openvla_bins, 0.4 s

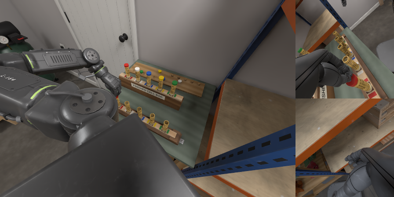R 367 465 261, -63 -20 75, 74 15 66, 81, tips 13 -10 103, 18 89 104, 3 90 105, -11 90 102, -24 88 86. L -170 -22 588, 0 61 79, -90 -35 27, 0, tips 13 -37 104, 20 -43 105, 5 -42 105, -8 -34 53, -18 -33 48. Base. Head 53 53. Camera 595, 0 -61 -80

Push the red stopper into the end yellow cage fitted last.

128 129 127 128 128 128 255 128 128 128 128 128 128 128 128 128 128 128 128 128 128 128 127 134 135 132 120 134 0 129 126 127 128 129 127 128 128 128 128 128 126 128 128 126 128 128 128 128 128
